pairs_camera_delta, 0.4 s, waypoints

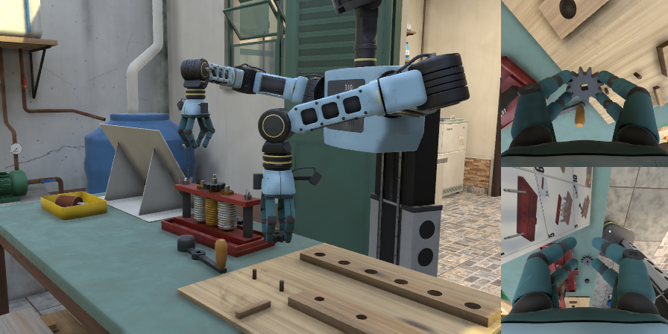R -167 -74 1424, 0 99 15, 73 -10 67, 20, tips 19 -18 131, 19 18 131, -19 18 131, -19 -18 131. L 54 134 953, 0 99 15, 11 15 -98, 36, tips 18 26 130, 19 -25 131, -19 -27 131, -19 25 130. Base. Camera 363, 0 -99 -15

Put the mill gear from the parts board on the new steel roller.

R: position x=+0 y=+0 z=+0 rotation rx=+0.1 ry=+0.2 rz=+0.0 grip=+1 thumb thumb_x=+0 thumb_y=+0 thumb_z=+0 index index_x=+0 index_y=+0 index_z=+0 middle middle_x=+0 middle_y=+0 middle_z=+0 ring ring_x=+0 ring_y=+0 ring_z=+0 | L: position x=-32 y=-84 z=+47 rotation rx=+0.0 ry=+21.9 rz=+3.4 grip=-15 thumb thumb_x=+0 thumb_y=-14 thumb_z=-4 index index_x=+0 index_y=+22 index_z=-7 middle middle_x=+0 middle_y=+24 middle_z=-8 ring ring_x=+0 ring_y=-22 ring_z=-7 | base forward=+0 left=+0 turn_left=+0.0
